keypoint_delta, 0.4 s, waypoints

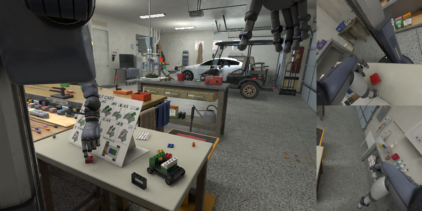R 217 -27 400, 0 100 0, 92 0 40, 96, tips 15 -12 123, 21 106 124, 4 106 125, -13 107 122, -28 104 102. L -304 412 744, 0 100 0, -16 0 99, 49, tips 15 -3 124, 15 -91 125, 7 -43 74, -10 -40 66, -22 -39 60. Base. Camera 458, 0 25 97, 100 -1 0

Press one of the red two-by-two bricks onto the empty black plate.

R500500500 L501500500501500492498500510t500492500i500509500m500500500r500500499l500500499 B500500500
